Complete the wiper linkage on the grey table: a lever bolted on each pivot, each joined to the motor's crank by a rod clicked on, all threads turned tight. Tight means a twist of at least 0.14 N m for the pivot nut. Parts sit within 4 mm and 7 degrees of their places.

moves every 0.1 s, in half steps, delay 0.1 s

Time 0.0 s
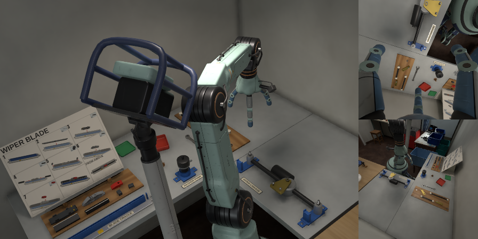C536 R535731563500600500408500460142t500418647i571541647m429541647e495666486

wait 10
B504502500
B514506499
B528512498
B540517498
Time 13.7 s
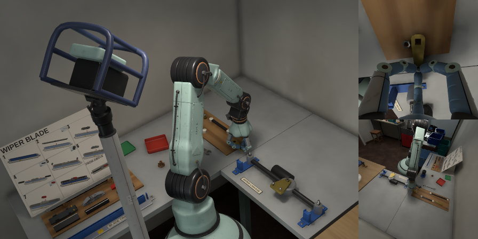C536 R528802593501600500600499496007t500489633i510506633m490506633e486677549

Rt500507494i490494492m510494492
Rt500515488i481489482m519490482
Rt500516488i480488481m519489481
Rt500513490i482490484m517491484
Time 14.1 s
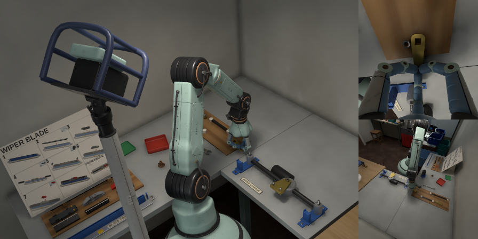C536 R528802593501600500600499496003t500490632i509505632m492504632e486677549

hold
hold
R500482500i483489484
R499462498500504500500
R498448492500522500500
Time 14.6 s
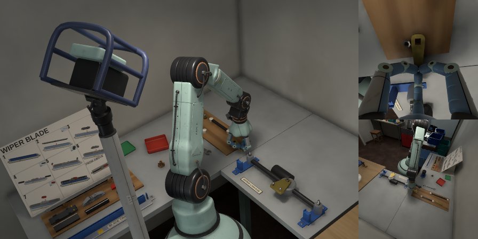C536 R528801593501600500600499496003t500491632i509506632m492505632e486676548

R494438487498544501500t500514490i481489483m518490483
R493438481498562501500t500516488i479487480m520488480
R491448474498572501500t500517486i477486476m522487477
R489460468498574501500t500518485i477486474m522487475
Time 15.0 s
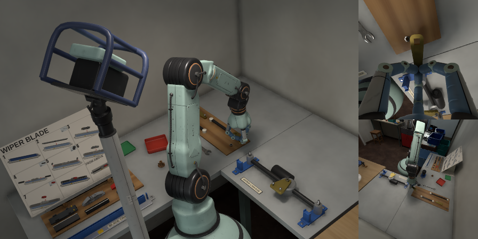C536 R527788590501600499594499466003t500491632i509506632m492505632e480672540

R488466462498576501500i476486474
R485478454498578501500
R482490451498576501500
R482504451497574503500
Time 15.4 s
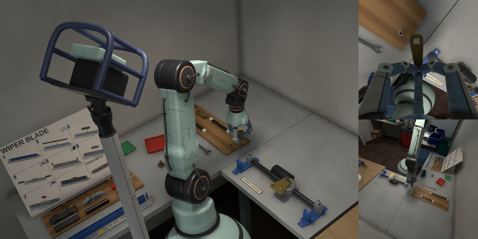C536 R524781581500600498560499420003t500491632i509506632m492505632e474669532

R485516452497570503500
R489522461498554501500
R493524475500536500500
R495514489500518500500
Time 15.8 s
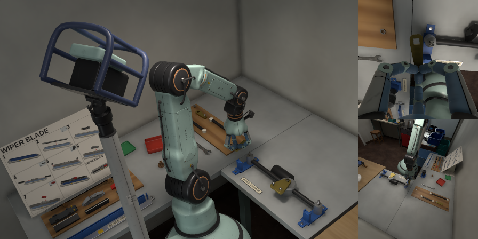C536 R521784571498600498514498401003t500491632i509506632m492505632e471668528

hold
R500500500
hold
R501500498
R505500488501504496500
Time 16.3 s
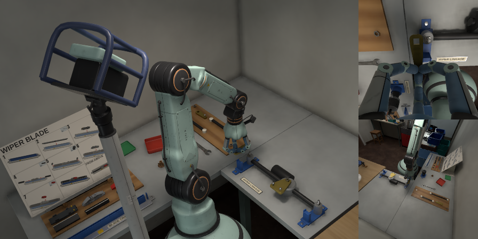C536 R520786570497600498506498400003t500491632i509506632m492505632e471668528

R511502478504508493500
R510506476504506493500
R509512481505504495500
R505518488
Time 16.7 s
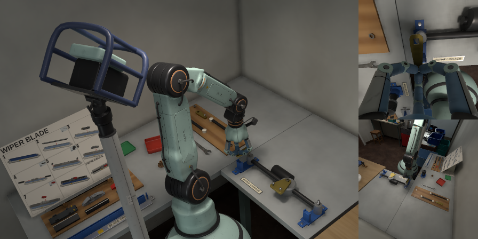C536 R522786566501600500502500400003t500491632i509506632m492505632e469667526

R501516496499502498500
R500510500
hold
hold
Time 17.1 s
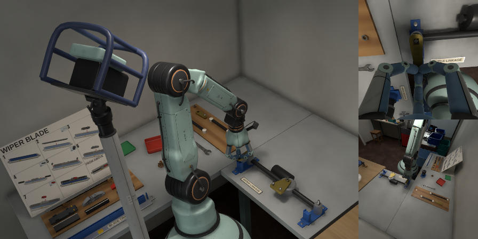C536 R522790565503600501500501400003t500491632i509506632m492505632e470667527

hold
R500500500502500499500
R500502500504502499500
R500504500
R500506500
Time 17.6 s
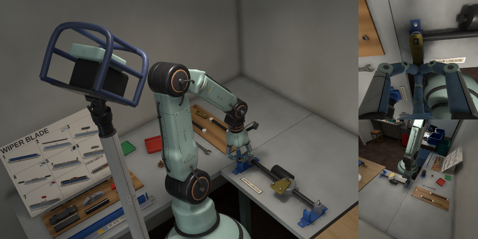C536 R522790565503600502500502400003t500491632i509506632m492505632e470667526

R498508501t500517486i476486473m522486475
R498508501
R500508500
R502510499
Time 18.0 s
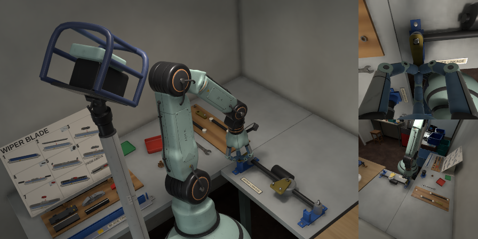C536 R522792565503600502499502400003t500491632i509505632m492505632e471668527

hold
R500502500
hold
hold
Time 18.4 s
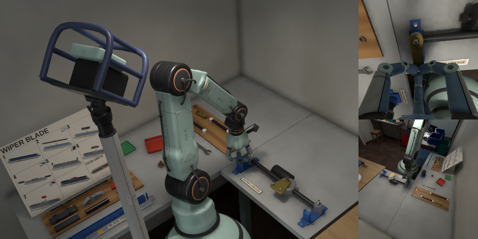C536 R523793565503600502499502400003t500491632i509505632m492505632e472668528

Rt500509494i486492488m513492489
Rt500499500i499500500m501500500
Rt500498500i502501500m498501500
Rt500496500i504502500m496502500
Rt500491500i508505500m491505500
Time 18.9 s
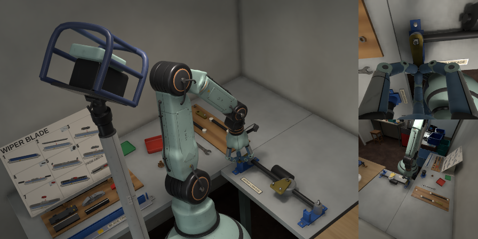C536 R523793565503600502499502400005t500489632i510506632m491505632e472668528

Rt500490501i509505501m491505501
Rt500493501i505503501m494503501
Rt500498500
Ri499499500
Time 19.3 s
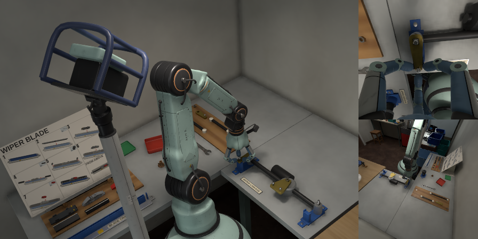C536 R523793565503600502499502400023t500480632i517510633m483510632e472668528

Rt500501500
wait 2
R499482502
R497464505t500499500i501500500
R493456521500494500500
R486452541500488500500
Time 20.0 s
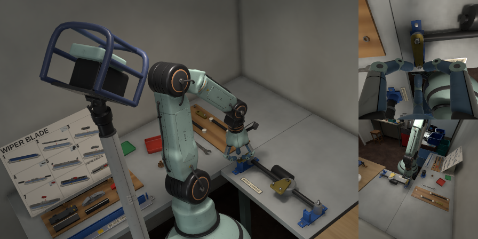C536 R522789566503600502499502400023t500480633i517509633m483510632e470667526

R478456564498478501500
R473462582498468501500
R468474596499460502500
R464480605501454502500
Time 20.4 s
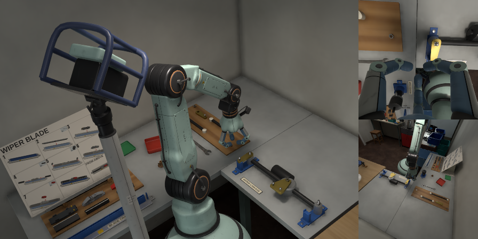C536 R518779579503600502516501401024t500480633i518510633m483510632e468667525

R464488609501448502500
R462494610501444502500
R462500612501442502500
R464504609499442502500
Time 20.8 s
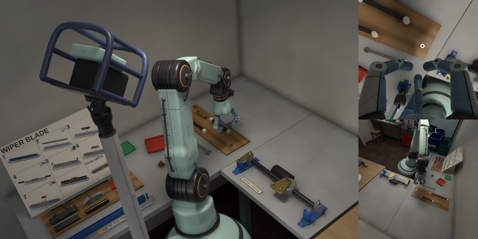C536 R510776602502600501551500414024t500480633i518510633m483510632e473670536

R462508610499442502500
R464514609501442502500
R464522609502444501500
R465528607502448501500
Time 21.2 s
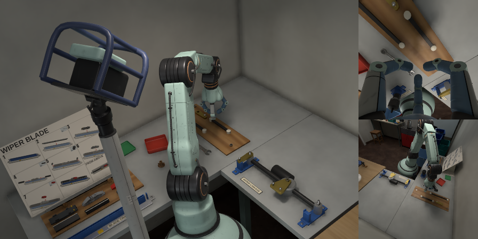C536 R502777626501600500583499444024t500480633i518510633m483510632e476678552

R468532596500454500500
R471536585500460500500
R476536571502468501500
R482536555502478501500
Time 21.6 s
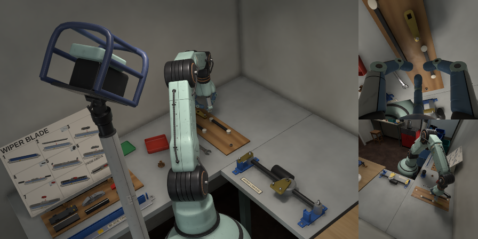C536 R495784647501600499597499476024t500480633i518510633m483510632e477690569

R488532539502484499500
R493526527502490499500
R497514513
R499506502500498500500
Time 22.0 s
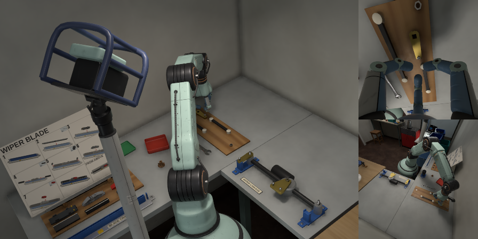C536 R492790657501600500599499489024t500480633i518510633m483510632e477698577

R500500500
hold
R502502499
R502516499
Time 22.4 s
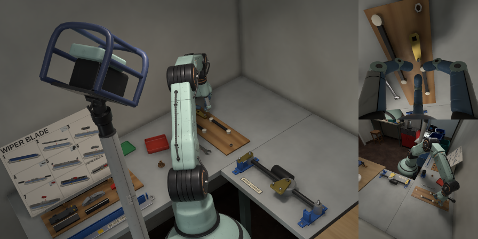C536 R492791657501600499600499490024t500480633i518510633m483510632e477699577

R502532499502498501500
R502540499
R502538499
R500532500
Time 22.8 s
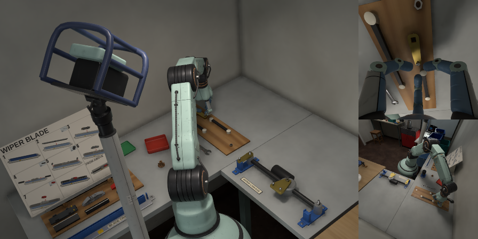C536 R493797657500600500600500491024t500480633i518510633m483510632e478700579

R500522500
R500510500
hold
Rt500505500i495498500m504498500
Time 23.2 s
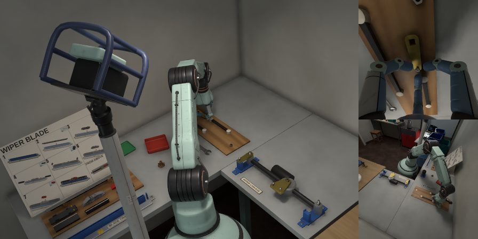C536 R493802657500600500600500491024t500480633i518510633m483510632e478702580

hold
Rt500505500i495498500m504498500
Rt500504500i495497500m504498500
Rt500504500i496497500m504498500
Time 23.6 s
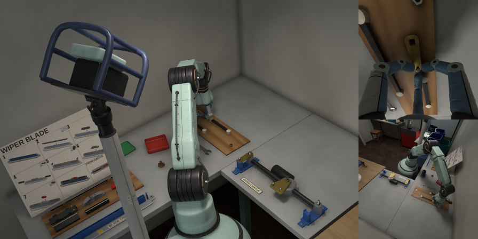C536 R493802657500600501600500491015t500484633i513508633m486508633e478702580

Rt500504500i495497500m504497500
Rt500505500i495497500m504497500
R500502500t500500499i495497500m504497500
Rt500504497i494497495m506497496
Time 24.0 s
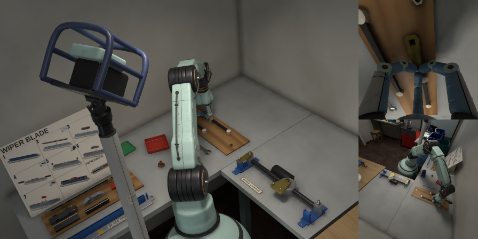C536 R493802657500600501600500491005t500489633i509505634m490505633e478702580

Rt500511491i485491485m515492486
Rt500518486i478487475m523488476
Rt500516487i480489479m520489479
Ri480488479m521488479
Rt500516487i479488478
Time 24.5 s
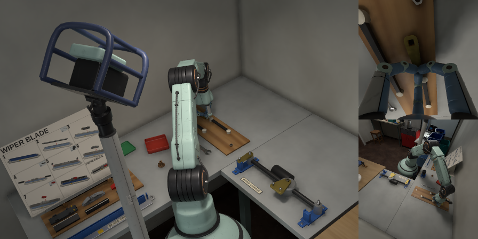C536 R493802657500600501600500491002t500490632i507504632m492505632e478702580

Rm522487478
Rt500517486i478487477m522487477
hold
R500498500t500518485i477487475m523487475
R501482496
R504462491
R514448474500504500500
R523444454500510500500
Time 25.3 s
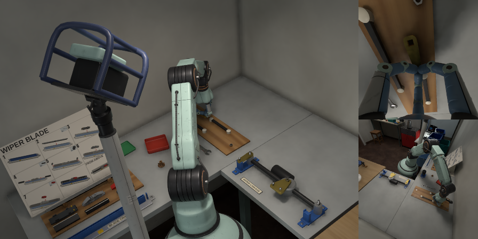C536 R493798656500600501600500491002t500490632i507504632m492505632e478700578

R533446433500516500500
R541450416500522500500
R550456401498526501500
R554464394498528501500
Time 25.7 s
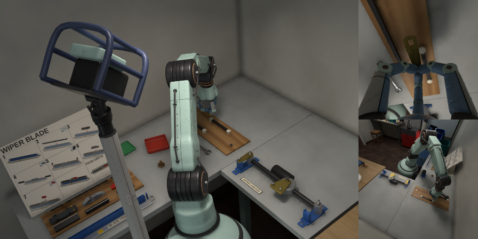C536 R500787642500600501598500480002t500490632i507504632m492505632e478687566

R553472392498530501500
R553476392500532500500
R555480390498534501500
R555482390498536501500
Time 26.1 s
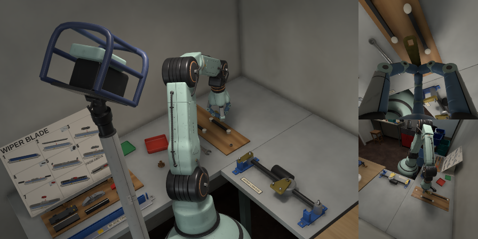C536 R511780619500600502591501458002t500490632i507504632m492505632e478676549

R556486387498536501500
R555490390498536499500
R555492390498538499500
R556494387498540499500
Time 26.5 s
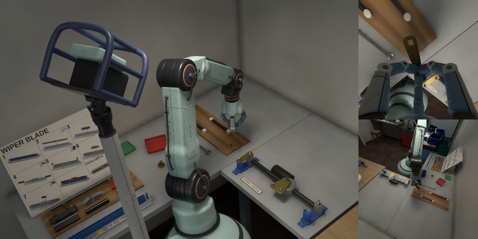C536 R523777594499600502576502435002t500490632i507504632m492505632e476670535

R556496387498540499500
R557498389498538501500m522485475
R558500387498538501500
R558500387498538499500
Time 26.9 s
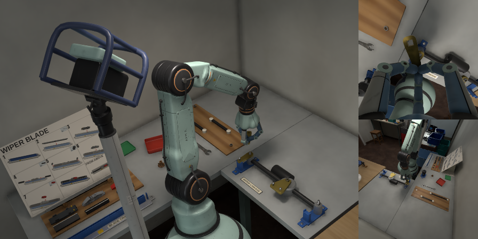C536 R534776570500600502554502416002t500490632i507504632m492505632e473668528

R555502390498536499500
R556506387498536499500
R558510387498536499500
R556510387498534499500
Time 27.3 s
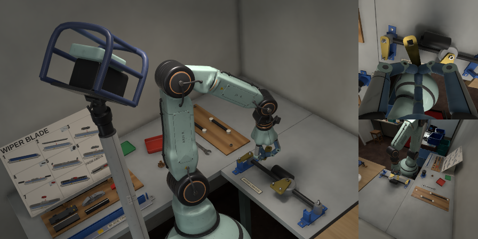C536 R546777545500600503528503404002t500490632i507504632m492505632e476667526

R556514385498532499500
R556516387498530499500
R553518397498526499500
R548520404496524499500
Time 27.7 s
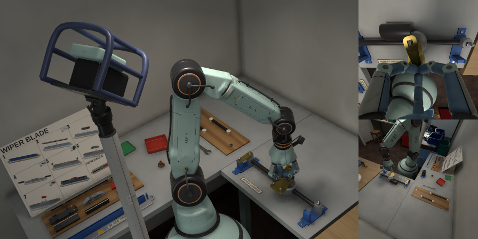C536 R558779521500600503505503400002t500490632i507504632m492505632e486668523

R540522419496518499500
R534522435498514499500
R526520451498510499500
R517516464498508499500
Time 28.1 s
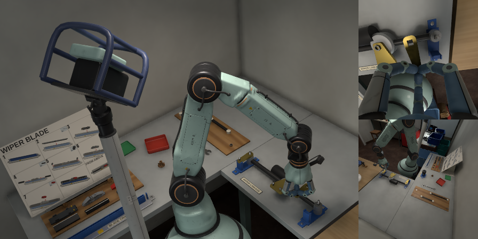C536 R566784503501600502490502401002t500490632i507504632m492505632e499669518

R507508481
hold
R502500499
hold
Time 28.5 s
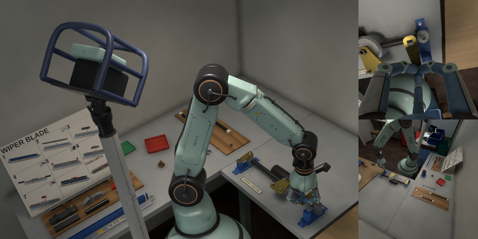C536 R569786498501600501486501401002t500490632i507504632m492505632e502670516

R502500499
R506500490501502498500
R513500480501504498500
R514506475501504498500
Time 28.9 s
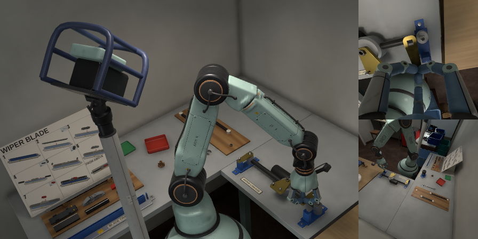C536 R569786497502600501486502401002t500490632i507504632m492505632e503670516

R513512478
R507514488
R503516497
hold
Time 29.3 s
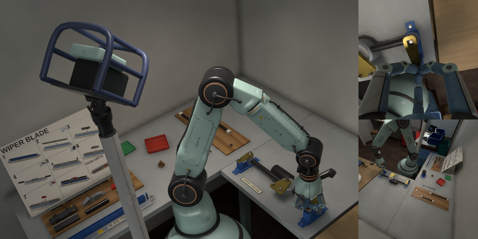C536 R572788493503600502484502401002t500490632i507504632m492505632e506671514

hold
hold
R498502501500502500500
R498504501499502502500
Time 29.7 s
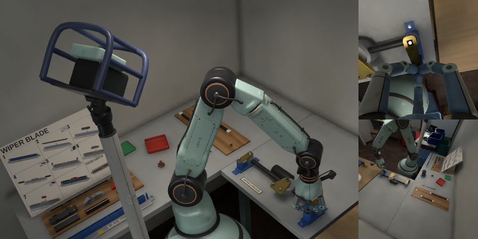C536 R572790493503600502484502401002t500490632i507504632m492505632e507672513

R498504501
R500506500
R500506500
R500506500
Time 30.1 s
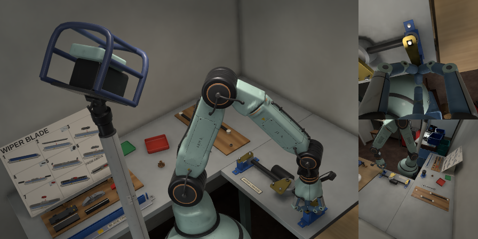C536 R572791493502600501483501401002t500490632i507504632m492505632e508672513

R500510500
R500510500
R500506500
hold
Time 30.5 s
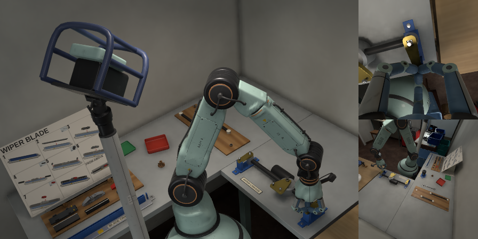C536 R572793493502600501483502401002t500490632i507504632m492505632e509673513

hold
Rt500509493i487492488m512491489
Rt500499500i499500500m501500500
Rt500498500i502501500m498501500
Rt500496500i504502500m497502500
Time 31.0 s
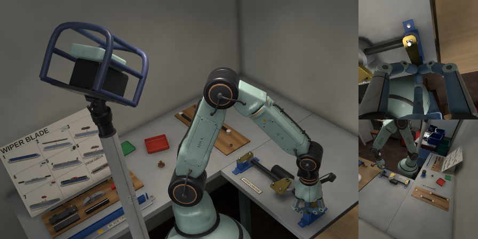C536 R572793493502600501483501401003t500490632i507504632m492505632e509673513

Rt500491500i509506500m492505500
Rt500490501i510506500m491505501
Rt500495501i507504501m494503501
R500500500i502502501m498501501
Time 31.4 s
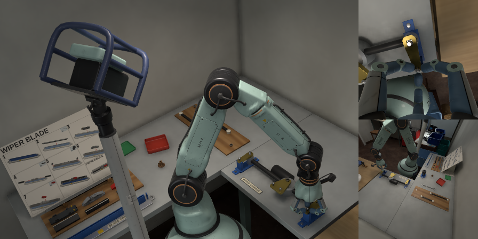C536 R572793493502600501483501401019t500481632i515508632m485509632e510673513

hold
Rt500501500i499500500
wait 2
R499480502
R496460507
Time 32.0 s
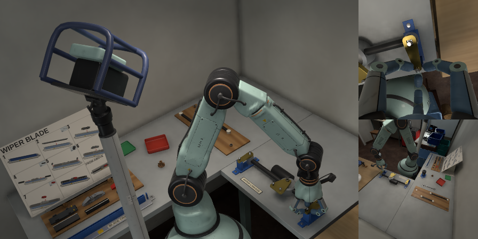C536 R572793493502600501483502401023t500481633i517510633m483510633e510673513

R486452526500490500500
R476452550500478500500
R462456575500464500500
R453462594500450500500
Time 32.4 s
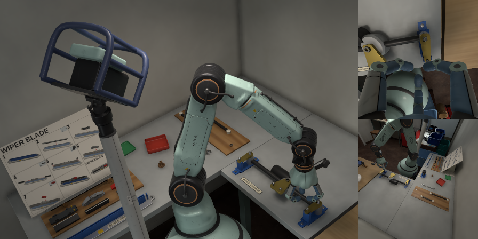C536 R568782501502600501494501400023t500481633i517510633m483510633e500670517

R446472606501436502500
R443480611501428502500
R444488613501422502500
R444494613501418502500
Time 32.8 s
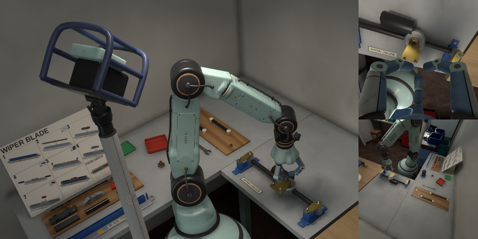C536 R557776524502600501542500409023t500481633i517510633m483510633e484667524

R444498613501418502500
R445502608501418502500
R446506606501418502500
R447510608502418501500
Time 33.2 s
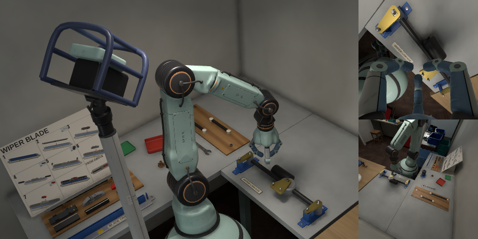C536 R544776548501600500587499452023t500481633i517510633m483510633e475667526

R447516608502418501500
R447520610502418501500
R447526610502420501500
R445534610502422501500
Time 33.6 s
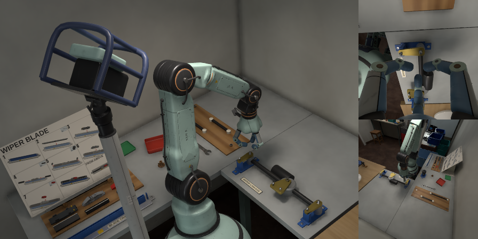C536 R533780572501600499599500511023t500481633i517510633m483510633e474668529

R447540603502430501500
R453544594502438501500
R463546576502452501500
R471546560502464499500
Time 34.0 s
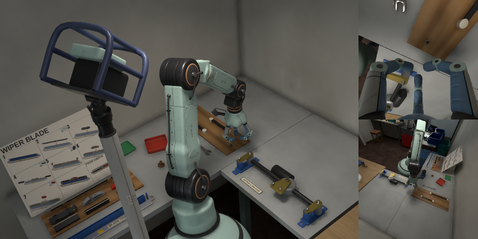C536 R522788593500600499582500558023t500481633i517510633m483510633e478672539

R479540543502474499500
R485530529502482501500
R494516514
hold
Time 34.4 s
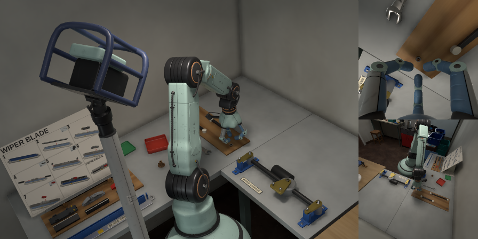C536 R518796601500600500570500571023t500481633i517510633m483510633e481676548

R500502500500500500500
hold
hold
R498514499
